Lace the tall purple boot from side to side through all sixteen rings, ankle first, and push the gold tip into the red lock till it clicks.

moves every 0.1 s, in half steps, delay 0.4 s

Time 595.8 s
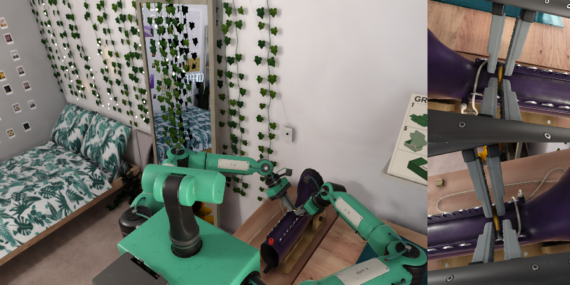C531 R565748510451577542565500576010e609696396 L561747514550576459436500423006e442689534

L500498497500500500507
hold
L499498499
R499500499496500493500 L496496499497500494500
R497504500487500485500 L494488503490500487500
R497504500481500479500e484460543 L489488509483500480500
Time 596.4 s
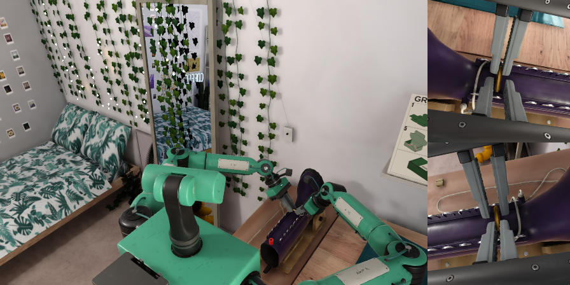C531 R565748510451577542565500576006e609696396 L561747514550576459437500423013e442689534

R497504500480500475500 L480496514480500475500
R497504500483500478500 L478506517483500478500
R497502500489500486500 L476514516486500483500
R497502500 L483516512
R494502500503500503500 L490518504500500500500
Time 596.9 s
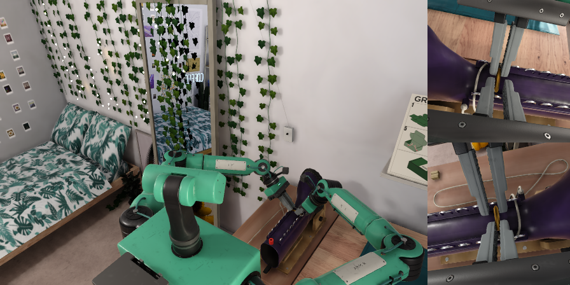C531 R565750510460585534565500576006e606688402 L560746515557567453436500423013e434697534

R489504506507500510500 L499514499506500506500
R485504510510500513500 L501514496510500510500
R483502512510500510500 L504508496510500510500
R485502510509500508500 L503504494509500511500
R487502507506500506500 L501500496507500510500
